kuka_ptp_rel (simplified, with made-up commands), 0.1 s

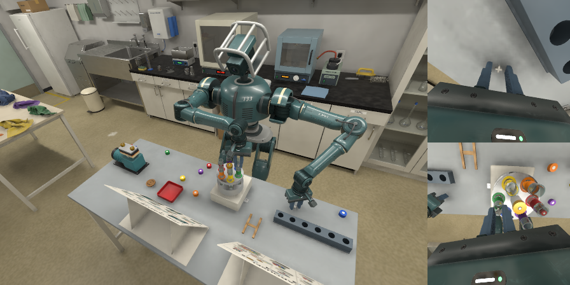R joints 100 -7 -89 81 -81 91 -108, 383 127 253, 1 0 -100, 27 -96 1, 15. L joints 89 83 -125 114 -107 58 -106, 315 403 13, 0 0 -100, 61 -79 -1, 28. Torso joints 384. Base. Camera 1011 416 943, -65 -43 -63, -49 87 -8

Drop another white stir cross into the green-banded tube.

R: PTP_REL {A1 0.04, A2 0.02, A3 0.03, A4 0.11, A5 0.01, A6 0.01, A7 0.09}
R: GRIP(27.6)
L: PTP_REL {A1 -0.03, A2 0.02, A3 -0.01, A4 0.02, A5 -0.01, A6 -0.02, A7 0.07}
L: GRIP(12.6)
